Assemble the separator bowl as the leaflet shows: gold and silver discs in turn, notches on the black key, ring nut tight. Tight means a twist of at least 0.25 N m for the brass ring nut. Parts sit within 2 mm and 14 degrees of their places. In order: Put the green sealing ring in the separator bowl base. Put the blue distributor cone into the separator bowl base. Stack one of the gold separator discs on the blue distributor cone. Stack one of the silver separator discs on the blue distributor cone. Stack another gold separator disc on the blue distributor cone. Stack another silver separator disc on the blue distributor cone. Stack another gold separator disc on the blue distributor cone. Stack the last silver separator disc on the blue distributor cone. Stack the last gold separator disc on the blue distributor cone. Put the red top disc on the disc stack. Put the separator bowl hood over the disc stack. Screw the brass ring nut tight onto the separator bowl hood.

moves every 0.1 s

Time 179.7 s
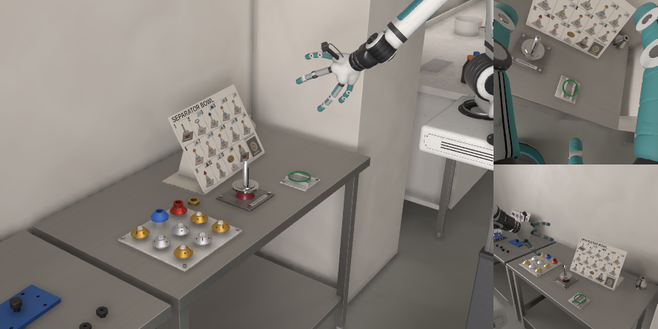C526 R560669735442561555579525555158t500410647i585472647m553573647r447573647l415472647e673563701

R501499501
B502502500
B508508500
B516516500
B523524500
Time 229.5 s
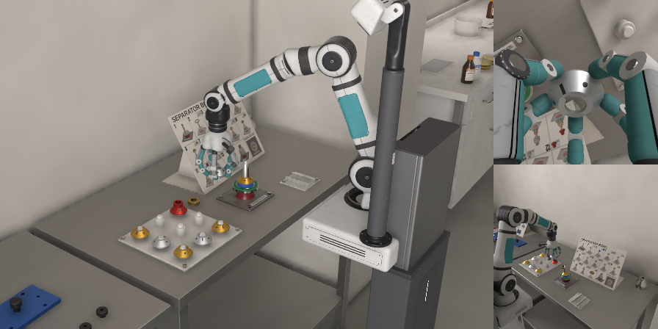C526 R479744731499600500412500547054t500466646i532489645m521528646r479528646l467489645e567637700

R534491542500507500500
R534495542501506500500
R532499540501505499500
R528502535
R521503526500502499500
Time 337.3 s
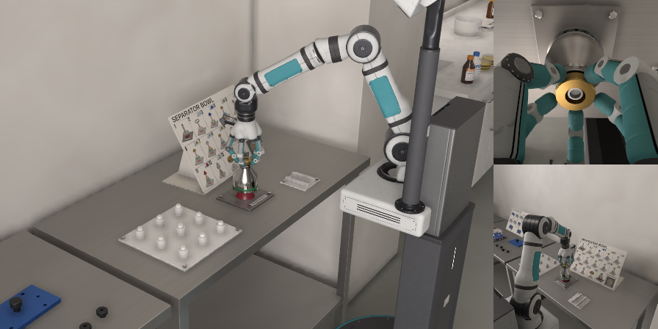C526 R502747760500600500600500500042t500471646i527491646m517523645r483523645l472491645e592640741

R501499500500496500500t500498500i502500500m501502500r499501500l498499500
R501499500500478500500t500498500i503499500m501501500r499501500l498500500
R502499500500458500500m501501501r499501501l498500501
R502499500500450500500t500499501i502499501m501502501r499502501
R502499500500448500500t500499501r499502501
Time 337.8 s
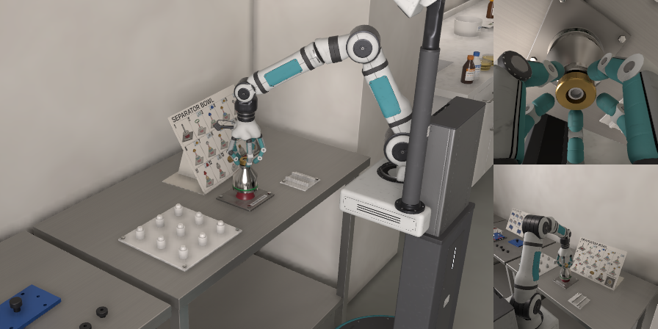C526 R502747760500600500581500559049t500467646i531490646m519526646r481526646l469490646e592640741

R501499501500448501500
R501499501500448501500m501501500
R502499500500448500500
R502499500500448500500
R501499500500449500500
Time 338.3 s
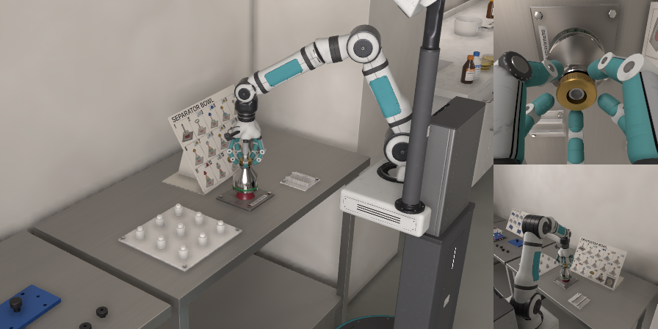C526 R502747760500600500494500600051t500467647i531490647m520527646r481527646l469490646e592639741

R501499500500449500500
R501499500500448500500
R502499501500448500500
R502499501500448500500
R501499500500448500500
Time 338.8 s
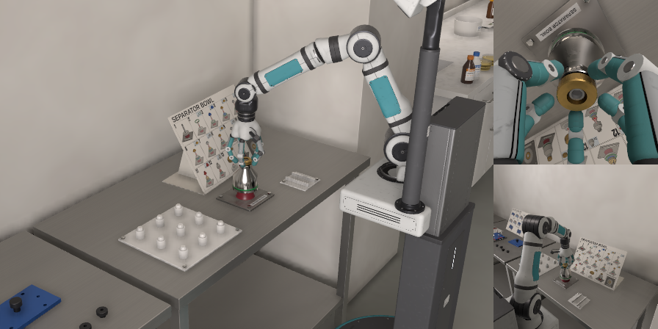C526 R502747760500600500413500549051t500467647i531490647m520527646r481527646l469490646e592639741

R501499500500448500500
R501499500500448500500
R502499500500449500500
R502499500500449500500
R501499500500448500500
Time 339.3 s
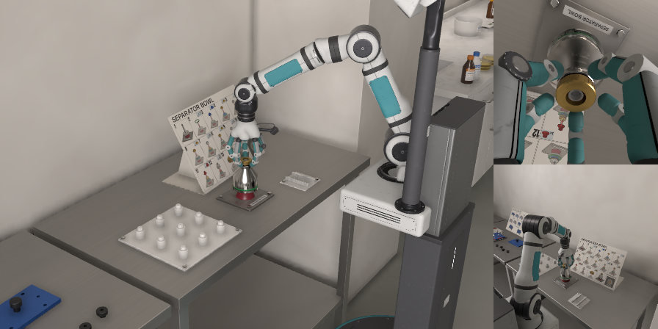C526 R502747760500600500411500454051t500467647i531490647m520527646r481527646l469490646e592640741

R501499500500448500500
R502499500500448500500
R502499501500448500500
R501499501500448501500
R501499500500448501500
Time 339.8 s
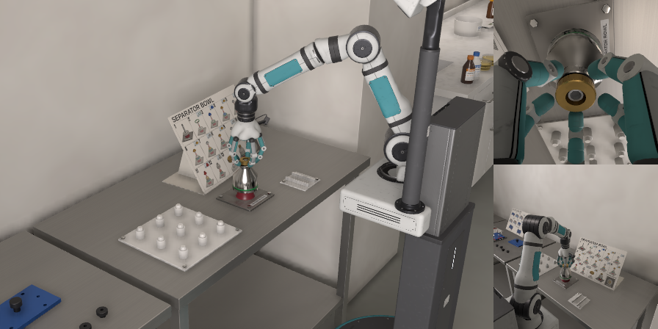C526 R502747760500600500491500400051t500467647i531490647m520527646r481527646l469490646e592640741

R502498500500449500500
R502499500500449500500
R501499500500448500500t500501500i499500500
R501499500500448500500t500505500i496501500m498497500r502497500l504501500
R501499500500448501500i495501500
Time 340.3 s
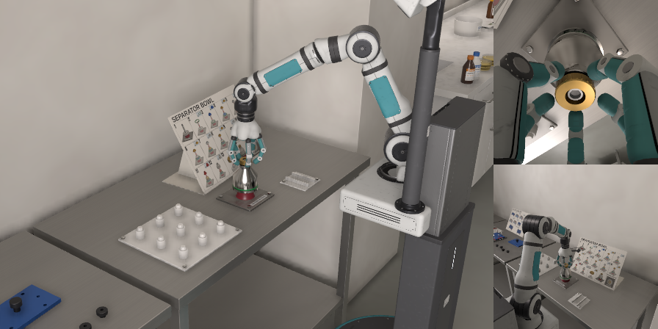C526 R502747760501600500572499431050t500468647i531490647m520527646r481527646l469490646e591640741

R502499500500462501500t500505500i495501500m498497500l504501500
R502499501500484500500t500504500i495501500m498497500r502497500l505501500
R502499501500496500500t500501500i497501500m498497500r502497500l504501500
Rm498497500r502497500
R502499500500501500500t500505498i495502498m498497499r502497499l505502498
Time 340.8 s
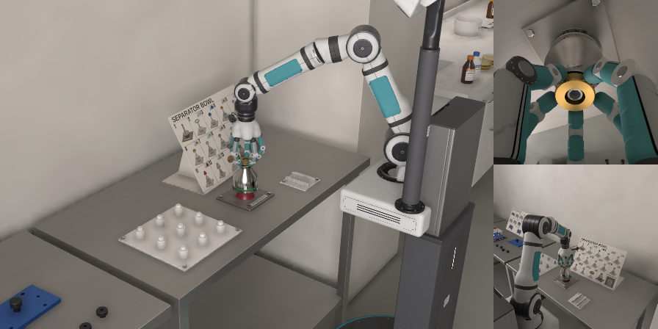C526 R502747760500600500591500460040t500472647i526492647m516522646r484523646l474491647e592640741

R502499500500515500500t500511495i487504494m494491495r506491495l512504494
R501499500500535500500t500516493i481506490m490486491r510486491l519506490
R502499500500548500500t500514494i483506491m491488492r509487492l517505491
R502498500500552500500l517504492
R502498500500552500500m490489493l517503492
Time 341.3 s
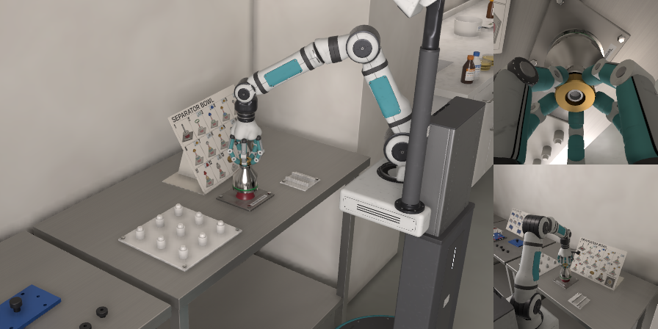C526 R502747760500600500539500408036t500474646i524492646m516520645r485522645l475493646e592640741

R502498500500552500500
R502498500500552500500
R501498500500552500500t500512494m491490494l517502492
R501498500500552500500i485505492
R501498500500552500500r508488493
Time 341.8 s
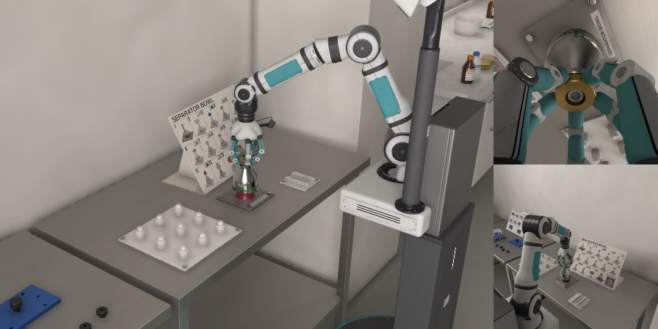C526 R502747760500600500452500412036t500474646i524492646m515521645r485522645l475493646e592640741

R501498500500552500500
R501498500500552500500i484506492r508487493
R502498501500552501500
R502499501500552501500
R502499501500552500500
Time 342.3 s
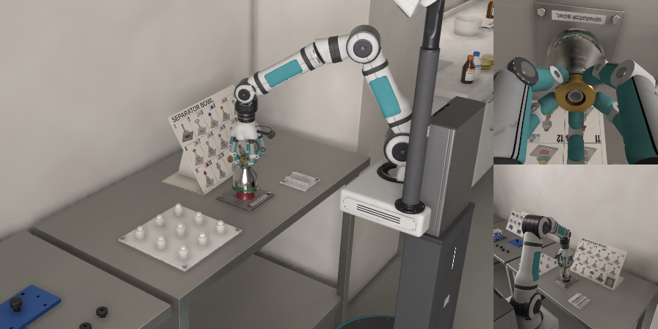C526 R502748760500600500400500502036t500474646i524493646m515521645r485522645l475493646e592640741

R502498501500552500500
R502498501500552500500m490489493r509487492l518502491
R502499501500552500500
R502499501500553500500
R502498501500553500500i483505491
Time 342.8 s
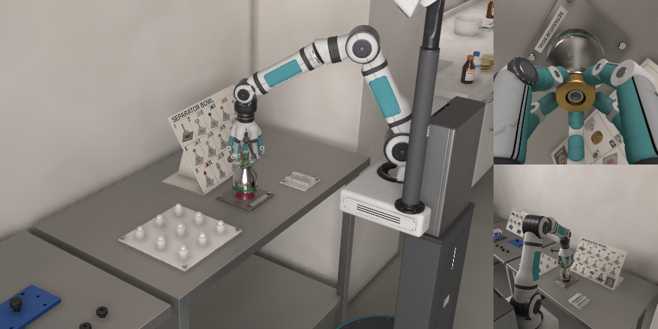C526 R502748760500600500448500586036t500474646i524493646m515521645r485522645l475493646e591640741

R502498501500552500500
R502499501500552501500
R503499501500552501500t500513494m490488493r509486492
R503498500500552500500i482506491l519502491
R503499500500552499500m489488493
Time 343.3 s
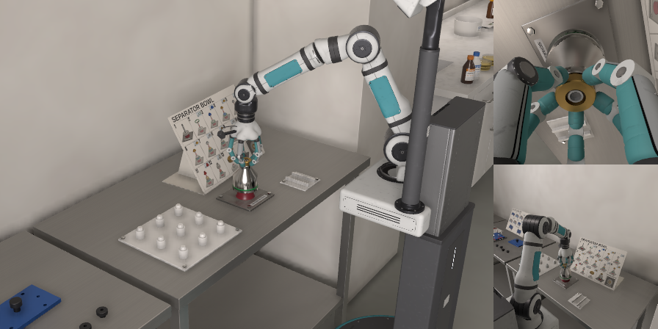C526 R502748760500600500535500594036t500474646i524492646m516521645r485522645l475492646e592640741

R503499500500552500500m489489493
R503499500500552500500
R503499500500552500500t500508497i489504495m493493496r506492496l512501495
R502499500500552500500t500501499i498501499m499499499r501499499l502500499
R502499500500545500500t500499500i501500500m501500500r500501500l499500500
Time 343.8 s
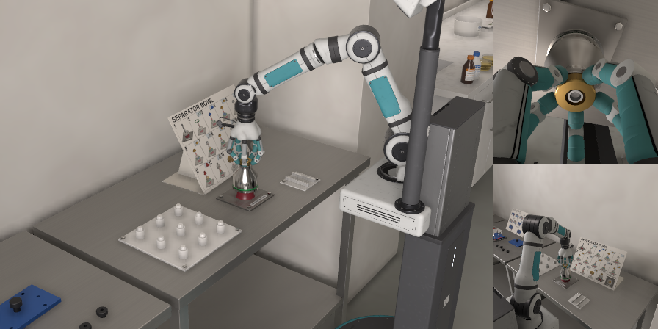C526 R502748760500600500599500513038t500473647i525492646m516521645r484522646l474492646e592640741

R502499500500526500500m501501500
Ri501500500r499500500
R502499500t500499500m500501500r499501500l500499500
Rt500496500i503499500m502504500r497503500l497498500
Rt500494499i506498499m503505500r497504500l495497499
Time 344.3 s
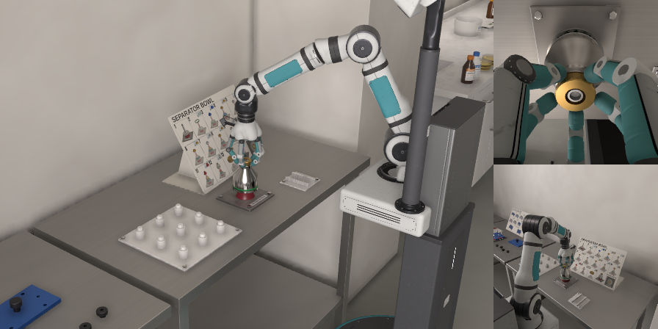C526 R502748760500600500600500499044t500470647i527491647m518523646r483524646l472491646e592640741

Rt500495500i506498500m502505501r497503501l495498500
R501499500500496500500i504499500m501503501
R501499500500478500500m500501501l499500501
R502499500500459500500
R502499500500450500500t500501500
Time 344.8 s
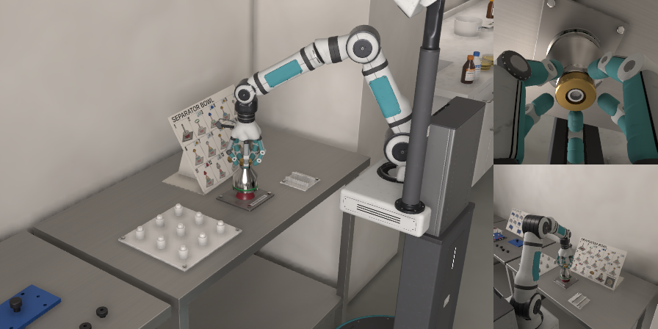C526 R502748760500600500591500541051t500466647i532490646m520527647r480527647l468490647e592640741

R501499501500449500500
R501499501500449500500
R501499500500448500500
R502499500500448500500
R502499500500449500500
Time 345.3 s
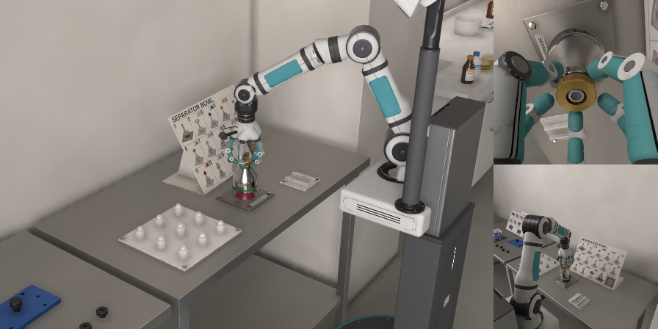C526 R502748760500600500516500599051t500467647i532490646m520527647r480527647l468490647e592640741

R501499500500449500500
R501499500500448500500
R502499500500448500500
R502498501500449500500
R501498501500449500500
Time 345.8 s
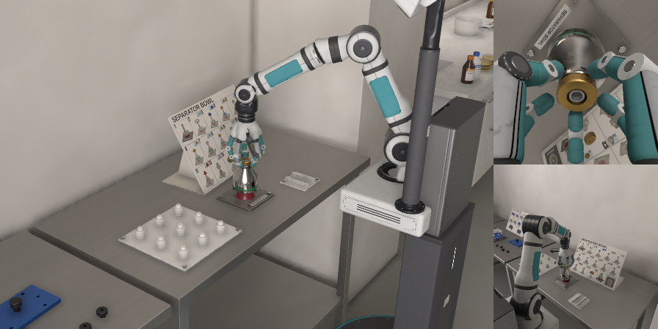C526 R502748760500600500433500574051t500467647i532490646m520527647r480527647l468490647e592640741

R501499500500449500500
R501500500500449500500
R502499500500448500500
R502499500500448500500
R502499500500449500500
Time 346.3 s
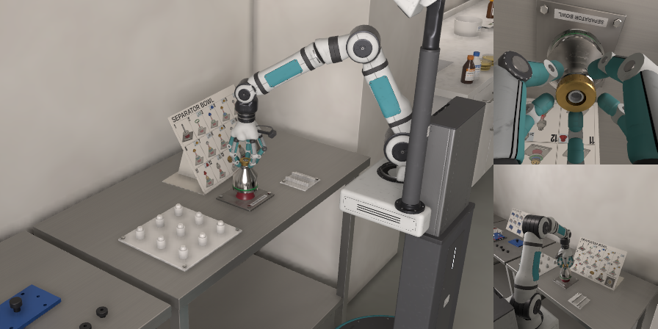C526 R502748760500600500403500475051t500467647i532490646m520527647r480527647l468490647e592640741

R501499500500449500500
R501499501500449500500
R501499501500448500500
R501499500501448500500t500502500i499500500m499499500r501499500l502500500
R502499500501449500500t500505500i496502500m497496500r503496500l505501500
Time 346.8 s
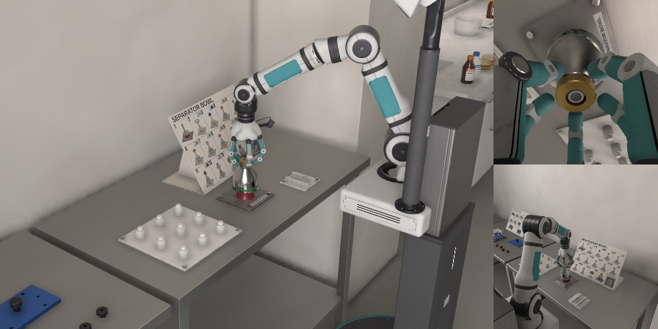C526 R502748760500600500467500405049t500468647i531490646m519527647r481526647l469490647e591640741

R502498500500450500500t500508500i492503500m495493500r505493500l508503500
R501498500500466500500t500510500i490503500m494491500r506491500l510504500
R501499500500487500500t500503499i497501499m498497499r502497499l504501499
Rt500509495i489504494m492489493r508489493l513504493
Rt500517490i479507486m486480485r515480485l524508485
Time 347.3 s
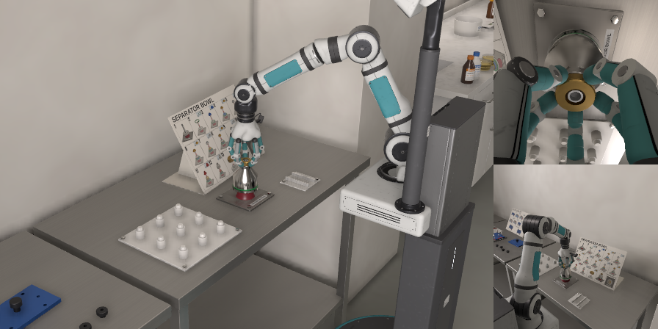C526 R502748760501600500507500400037t500474646i524492646m515521646r484521646l475491646e591640741

Rt500523486i472509481m482475480r519475480l530510479
Rl530510480
Ri473509483m482476481
R502497500
Rm481477482
hold
Rt500517491i479507488m484481486r516480486l525507485
Rm485482487r515480486l525507486
R502497499500507501500t500520489i475508485m482478483r518477482l529508482
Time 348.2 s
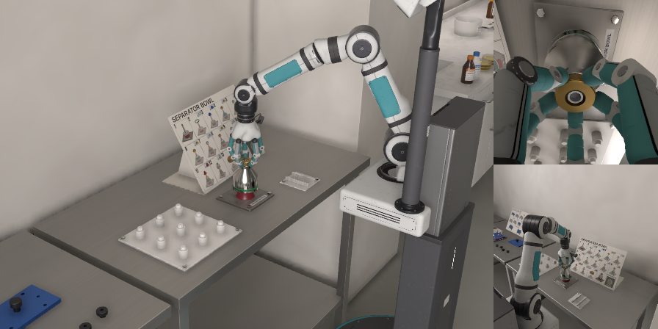C526 R502748760500600500507500400035t500475645i523492645m515520645r484521646l475492646e591640741

R502497499500525501500t500522488i474509484m481477482r519476481l530509481
R502497500500540500500l530509480
R502497500499545500500
R502497500499546500500r518475481l531508480
R502497500500546500500
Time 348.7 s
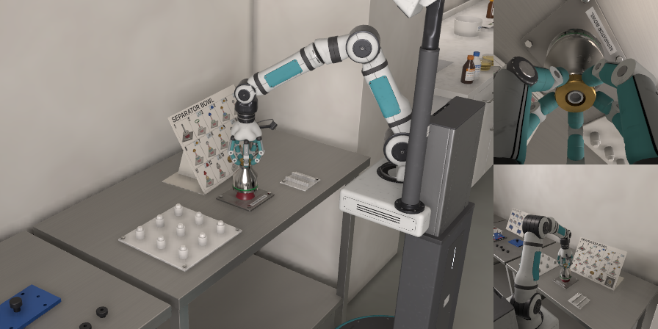C526 R502748760500600500435500424035t500475645i523492645m515520645r485521645l475492646e592640741

R502497500500545500500
R502497500500545500500
R502497500500546500500
R502497500500546500500m480478482
R502497500500545500500
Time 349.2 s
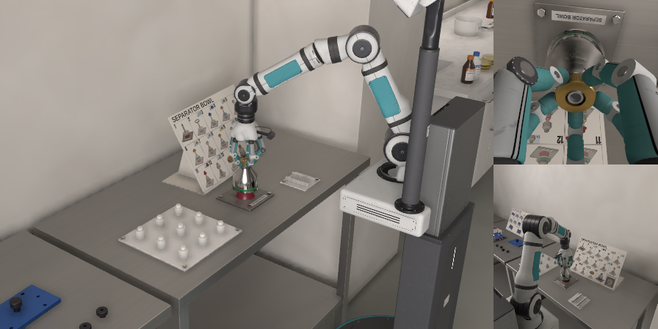C526 R502748760500600500400500501035t500475645i523493645m515520645r484521646l476492646e592640741

R502497500500545500500
R502497500500542500500
R502497500500534500500
R502497500500528501500
R502497500500525501500
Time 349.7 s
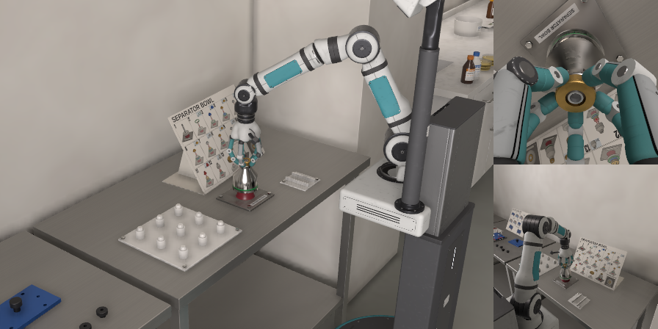C526 R502748760500600500423500564035t500475645i523492645m515520645r485521646l475493646e592640741

R502497500500525500500
R502497500500525500500m479478481l531506480
R502497500500525500500
R502497500500525500500i475511484m476479481l531504480
R502497500500525500500i475513484m475480481r515473481l532502480
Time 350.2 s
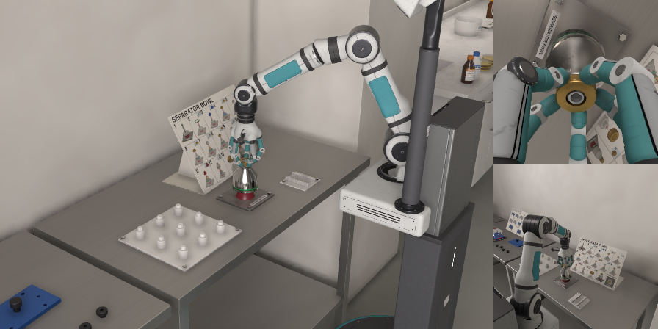C526 R502748760500600500455500590035t500476645i522489645m519518645r488523645l475496645e591640741

R502497500500526500500i476515484m473482481r513471481l532500480
R502497500500526500500i477516484l533497480
R502497500500526501500i478518485m471483481r510470481l534495480
R502497500500524501500i478521484r507469481l534492480
R502497500500518500500t500521488i480523484r505467481l532496480
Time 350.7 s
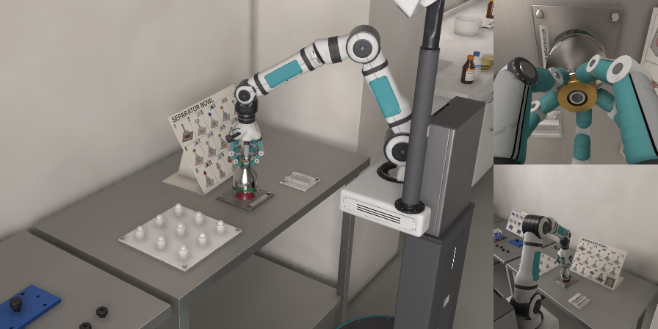C526 R502748760500600500501500600036t500476645i521485644m519518646r494525645l478491645e592640741

R501497501500513500500i481525484m471482480r503465480l531502480
R502499501500496500500i482526485m470483480r501464480
Ri484528485r500463480l531501481
Rt501520488i484528485r500462480
hold
Rt501520488i484529485r500462479l531503481
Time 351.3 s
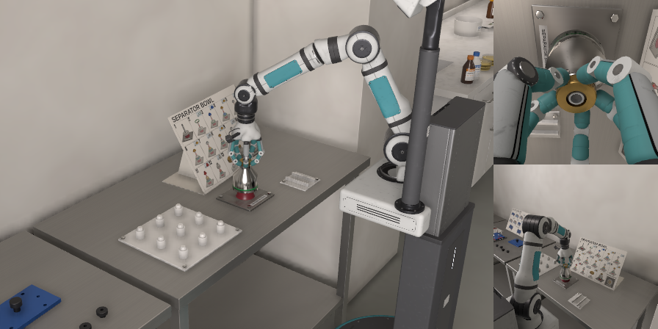C526 R502748760500600500497500600035t500476645i520487644m517519645r491525645l477490645e591640741

R503499501500505500500t501520489r499461479
R504499502500509500500
R504499502500511500500t501520488r502462478l531505480
R504499502500512500500
R504499501499511500500t501521487i480515485m473484481l531505480
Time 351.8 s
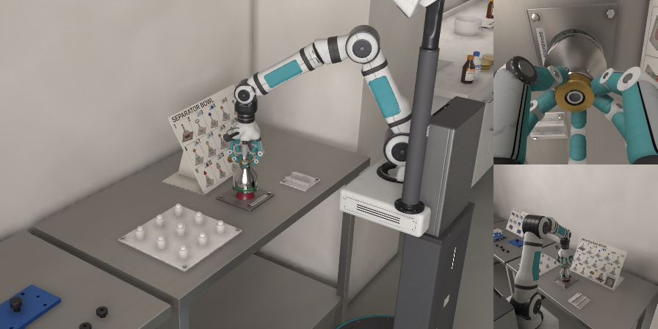C526 R502748760499600500508500600035t500473646i523509642m515519645r489522645l476489645e592640741

Rt501523487i484496493m474485482l531507480
R502499499500504500500t501524487i478487491m479483484r512477484l531509480
R501499500t501525486i475484490m486477485r516497496l528508482
Ri474484488m487476484r518501497l527509482
Rt500514493i484493494m492486492r510499498l516505491
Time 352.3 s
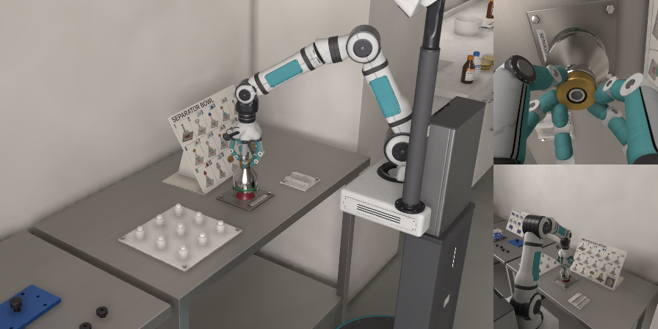C526 R502748760500600499514501599034t500473646i522514640m507524644r477502639l478490645e592640741

Rt500501500i499500500m499499500r501498499l502500500
Rt500499500i501500500m499501500r499499499l500499500
Rm500501500l500499500
Rt500500499i501499500r500500499l500499499
Rt500499499m500500499l500499499
Rt500496499i503497500m502502499r499502499l498498499
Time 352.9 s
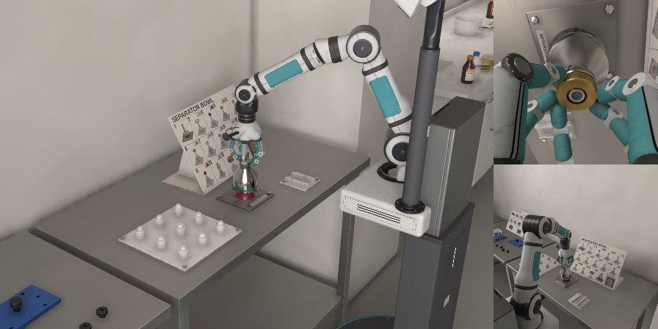C526 R502748760500600500515500599039t500470645i525515640m508526645r474503639l476489645e592640741

Rt500496500i503497500m502503499r499503499l498498499
Rt500498500i503497500l498499499
Rt500501500i503498500r499502500l499500500
Rt500502500i501500500m500500501r500500501
Ri500501500
Rt500499501i502491504m504499502r502509505l497501502
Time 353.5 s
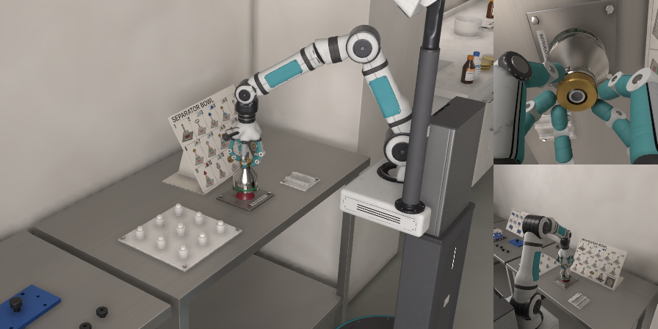C526 R502748760500600500515500599043t500469645i528512640m510529644r473505639l474488644e592640741

Ri503487505m506499501r501513505l496501501
Rt500498501i505488505m507499501r504516506l496502501
Ri502490503m505500501l497501501
Ri501491502m503500501r504508503
Ri500492501m502500500r503505501
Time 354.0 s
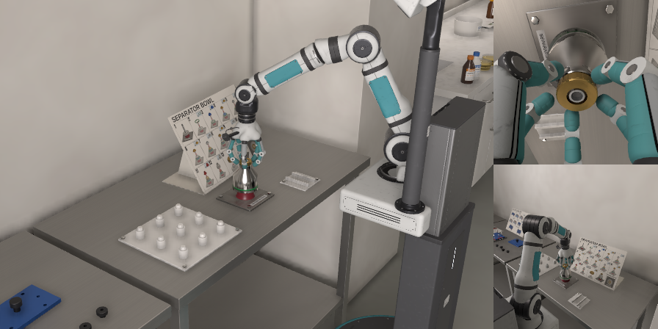C526 R502748760500600500515500599049t500467646i531494646m518527646r479523646l469489646e592640741

R502499501i500494501m502500500r502504501l499500500
Rr501503500
hold
R501499500
Rt500498500i502499500m501501500r499502500l498500500
R501492500t500494500i505498500m503504500r497505500l495499500
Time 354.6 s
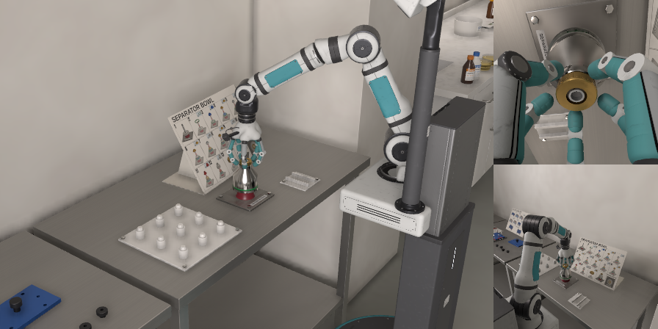C526 R502748760500600500515500599052t500466646i532490647m520527646r480527646l468489646e592640741

R502483500t500491500i508497500m505507500r495507500l492498500
R502475500501497503500t500489500i510496500m507509500r494509500l490497500
R503471500502494507500t500489500i511496500m507510500r493510500l489496500
R504473500503492510500t500489500i512496500m507510500r493510500l488496500
R505478500504490512500t500492500m505507500
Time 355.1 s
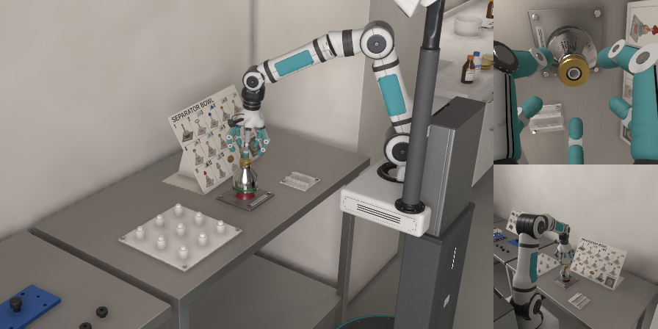C526 R503735760488599503505498600083t500450647i546485647m529540646r471540646l454485646e601636739

R506480499505489513500
R507480499505489513500
R508481499506489513500
R508481499507489513500
R509481498507489513500
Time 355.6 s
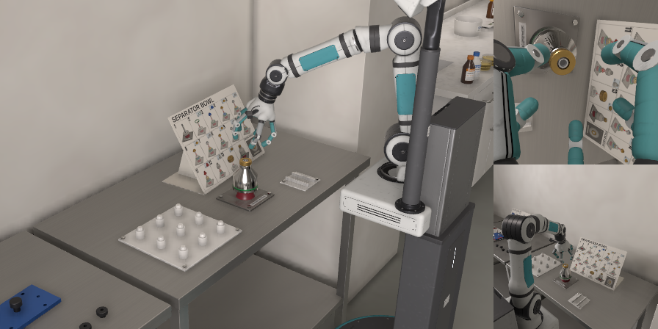C526 R505725760463592509485485598089t500447646i550484647m530542646r469542646l450484646e621632735

R509482498507490513500
R510483499507491511500
R509485499507492510500
R508486499505494507500
R507487499503496504500
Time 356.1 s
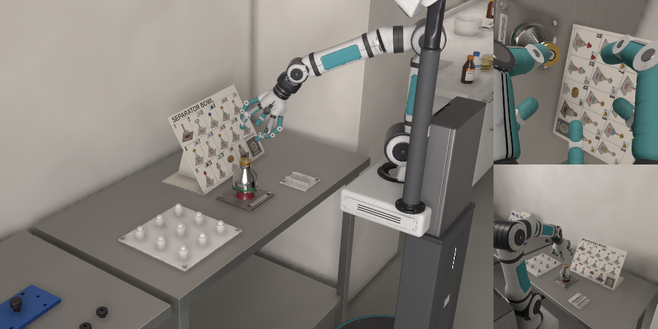C526 R509716759445583512475470592089t500447646i550484647m530542646r469542646l450484646e637632731

R505492500
R502497501500500501500
hold
hold
hold
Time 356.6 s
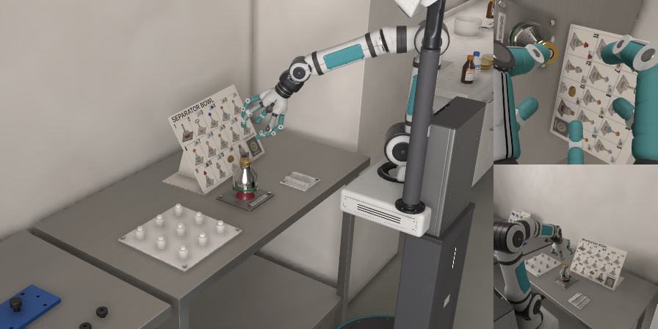C526 R510715759444582512475469592089t500447646i550484647m530542646r469542646l450484646e640632731

hold
hold
hold
hold
hold
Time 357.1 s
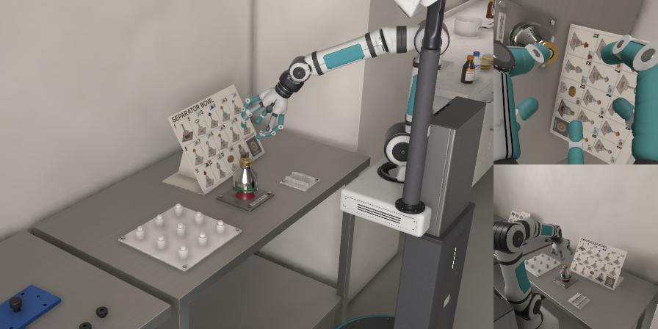C526 R510715759444582512475469592089t500447646i550484647m530542646r469542646l450484646e640632731

done
